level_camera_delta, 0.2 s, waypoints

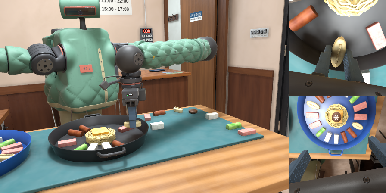R -522 22 608, 0 100 0, -81 0 -58, 110. L -49 245 714, 0 100 0, 3 0 100, 24. Base. Camera 313, -1 22 98, 100 5 0

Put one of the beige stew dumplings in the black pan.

R500500500 L500521500500500500499 B500500500
